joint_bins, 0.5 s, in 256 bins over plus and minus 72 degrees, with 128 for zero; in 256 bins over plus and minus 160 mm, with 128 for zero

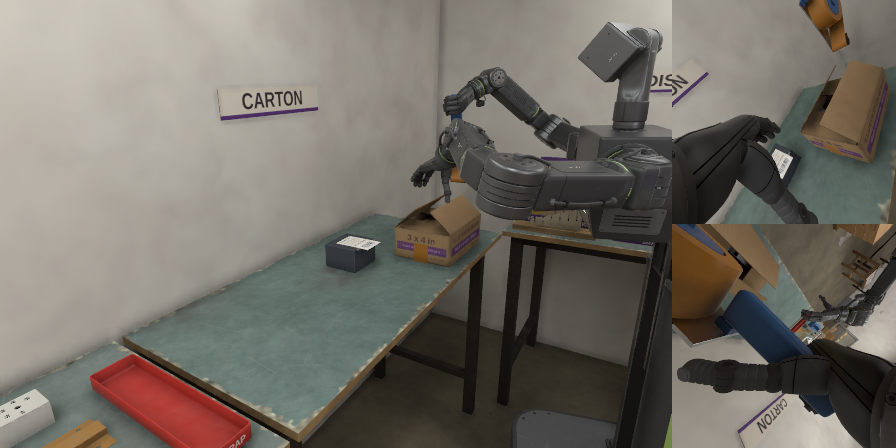R joints 91 79 -52 108 110 -62 -112, 517 -320 449, 98 5 -18, -13 87 -47, 31, tips 87 -13 63, 17 28 67, 7 32 69, -6 22 64, -16 23 64. L joints 96 46 -81 121 76 -58 33, 476 34 257, 11 -13 -99, -66 73 -17, 81, tips 12 19 99, 18 -97 100, 3 -97 101, -10 -98 97, -24 -95 80. Torso joints 678. Base. Camera 330 1163 531, 34 -89 -30, -94 -34 -4

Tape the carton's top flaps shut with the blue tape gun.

128 128 128 128 128 128 128 96 128 128 128 128 128 128 128 128 128 128 128 128 128 128 128 126 81 121 93 118 122 140 255 128 128 128 128 128 128 128 128 128 128 128 128 128 128 128 128 128 128 128
